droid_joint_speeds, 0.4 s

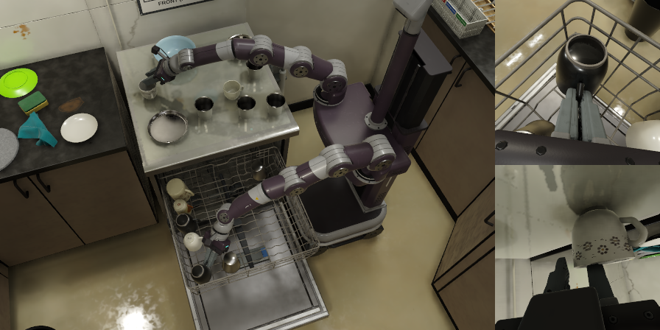R joints 17 60 -4 50 -22 25 -153, 753 -434 918, 70 -37 -61, 47 88 0, 27. L joints -2 84 18 22 -50 35 -111, 720 262 602, 49 42 -77, 54 -83 -12, 8. Torso joints 526. Base. Camera 753 857 2241, -16 -50 -85, -95 31 0

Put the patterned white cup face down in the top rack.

[0.00, 0.02, -0.01, -0.03, 0.03, 0.03, -0.03, 1.00, 0.00, 0.01, -0.01, 0.00, 0.00, 0.00, 0.00, 1.00, 0.000, 0.000, 0.000, 0.000]
